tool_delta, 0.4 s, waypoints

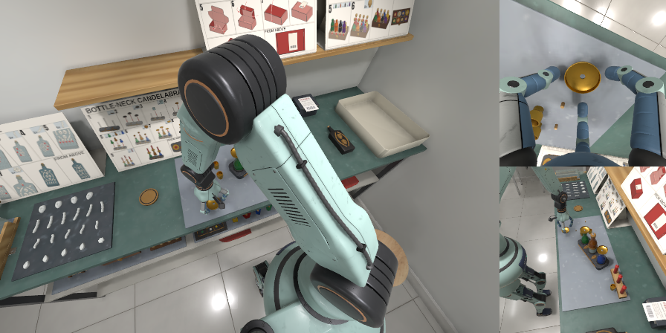R -154 700 286, 0 100 0, -98 0 -20, 70, tips 0 -44 146, 37 22 146, -37 21 147. Base. Head -20 57. Camera 746, 0 84 54, 100 0 0

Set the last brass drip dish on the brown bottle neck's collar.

R499500521500500500491t500505500i495497500m505497500
